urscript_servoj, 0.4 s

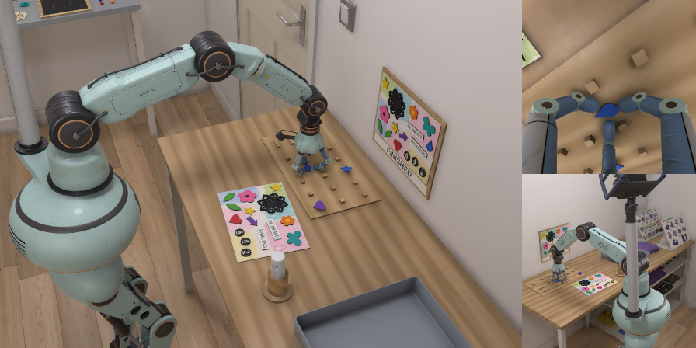R joints 17 63 63 2 48 -29, 604 -194 805, 0 0 -100, 99 17 0, 30, tips 0 -23 133, 20 11 133, -20 11 132. Torso joints 308. Base. Camera -369 -1191 1968, 47 60 -65, 78 -62 -1
servoj([0.3028, 1.1081, 1.0981, 0.0413, 0.8430, -0.4983])
rq_move(201)
set_thumb([0.000, -0.023, 0.133])
set_index([0.020, 0.011, 0.133])
set_middle([-0.020, 0.011, 0.132])
set_torso([0.308])
set_base([0.000, 0.000, 0.0000])

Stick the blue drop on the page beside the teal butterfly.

servoj([0.3028, 1.1099, 1.0973, 0.0413, 0.8421, -0.4987])
rq_move(220)
set_thumb([0.000, -0.018, 0.133])
set_index([0.015, 0.009, 0.133])
set_middle([-0.016, 0.009, 0.132])
